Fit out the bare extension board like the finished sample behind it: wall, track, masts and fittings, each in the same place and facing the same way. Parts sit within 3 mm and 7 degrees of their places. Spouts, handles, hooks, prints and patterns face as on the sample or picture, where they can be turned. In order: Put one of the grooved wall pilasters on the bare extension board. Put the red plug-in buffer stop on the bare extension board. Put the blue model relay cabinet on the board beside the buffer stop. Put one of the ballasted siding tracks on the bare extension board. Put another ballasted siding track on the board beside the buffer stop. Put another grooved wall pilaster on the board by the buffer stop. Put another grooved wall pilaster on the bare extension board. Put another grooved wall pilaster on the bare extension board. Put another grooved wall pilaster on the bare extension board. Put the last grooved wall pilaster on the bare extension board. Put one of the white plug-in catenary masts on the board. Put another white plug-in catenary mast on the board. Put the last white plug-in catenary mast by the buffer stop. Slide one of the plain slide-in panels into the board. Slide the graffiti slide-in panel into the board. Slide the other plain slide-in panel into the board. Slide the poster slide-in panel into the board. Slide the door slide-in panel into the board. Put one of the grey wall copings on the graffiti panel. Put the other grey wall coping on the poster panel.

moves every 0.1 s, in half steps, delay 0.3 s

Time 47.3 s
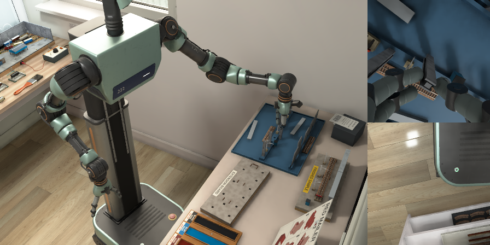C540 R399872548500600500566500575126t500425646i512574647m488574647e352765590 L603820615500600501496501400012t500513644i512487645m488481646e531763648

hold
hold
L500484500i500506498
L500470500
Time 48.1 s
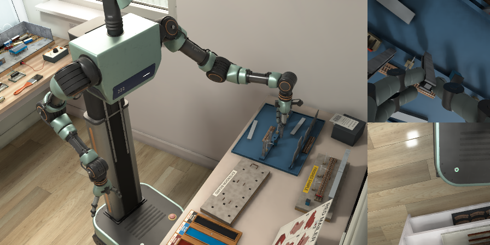C540 R399872548500600500566500575126t500425646i512574647m488574647e352765590 L604816615500600501496501400009t500510645i512488644m488481646e532762649

L470440443500496500500
L457468416500494500500
L451488402500494500500
L451498397500494500500
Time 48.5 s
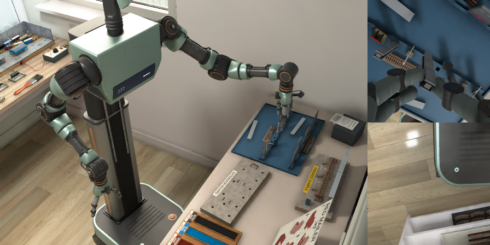C540 R399872548500600500566500575126t500425646i512574647m488574647e352765590 L602803612501600501497501400009t500510645i512488644m488481646e534760649

L452502403500494500500
L451502402500494500500
L450504404
L451504402500496500500
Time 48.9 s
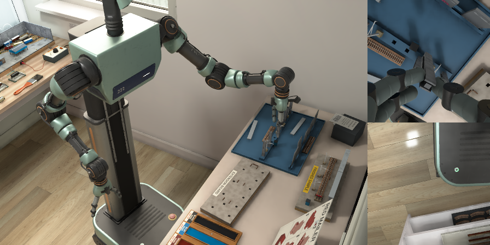C540 R399872548500600500566500575126t500425646i512574647m488574647e352765590 L592800590500600501501501400009t500510645i512488644m488481646e528765630

L451504400500494500500
L451504402500494500500
L449504401500494500500
L452502403498494499500
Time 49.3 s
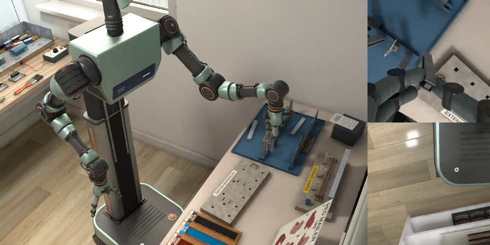C540 R399872548500600500566500575126t500425646i512574647m488574647e352765590 L583801571500600501505501400009t500510645i512488644m488481646e523765617

L452502403498494499500
L454504404500494500500
L454510408500494500500
L460516420
